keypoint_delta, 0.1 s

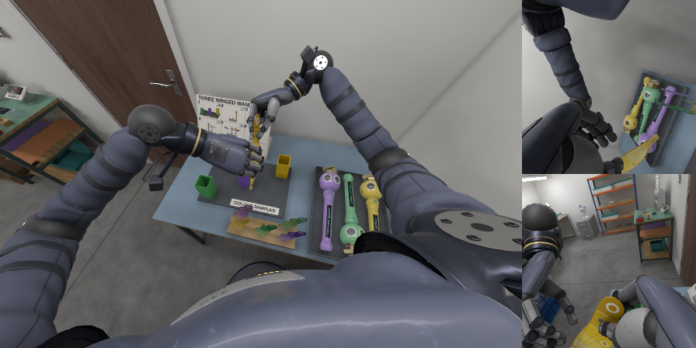R -9 337 348, -26 64 -72, -94 2 35, 0, tips 15 43 124, 23 53 125, 5 52 125, -10 43 56, -22 42 51. L -34 369 261, 37 82 44, -85 12 51, 21, tips 15 -29 125, 21 -65 126, 4 -66 125, -12 -66 122, -28 -67 109. Base. Head -16 57. Camera 811, 0 84 54, 100 0 0

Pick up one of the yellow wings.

R500500500t503534481i497483492m499480487r500499500l501500500 L502515511512499494497500502t500495500i500506500m500505500r500505500l500505500 B500500500
